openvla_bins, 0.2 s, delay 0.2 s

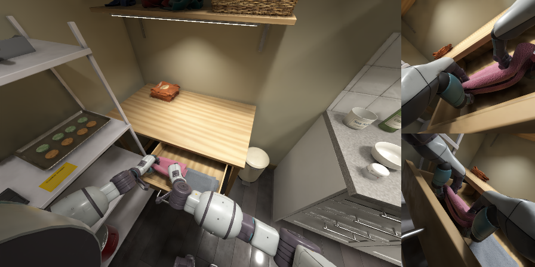R -152 252 806, -8 41 91, -23 -89 38, 21, tips 21 38 153, 29 79 155, 6 79 154. L -286 208 844, 7 40 91, -22 90 -38, 20, tips 21 -38 153, 30 -78 154, 6 -78 155. Base. Head 12 48. Camera 1506, 0 -67 -74

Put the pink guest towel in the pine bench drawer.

128 128 127 126 128 128 63 129 128 128 128 128 128 128 129 128 128 128 127 127 127 129 63 128 129 128 128 127 128 129 127 128 128 128 128 128 128
